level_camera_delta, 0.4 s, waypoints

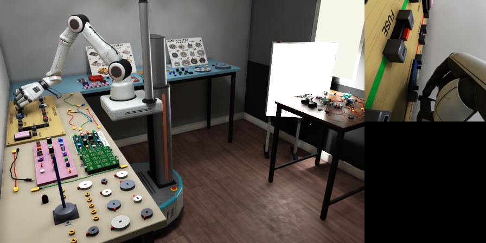R -1028 618 1713, -80 58 -15, 7 -15 -99, 0, tips 23 54 154, 26 79 158, 9 64 89, -14 60 80, -31 59 72. Base. Camera 1516, -1 39 92, 100 2 0

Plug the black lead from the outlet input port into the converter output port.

R503507499500500500501t507518491i504482489m500500500r500502499l501500500 B500500500
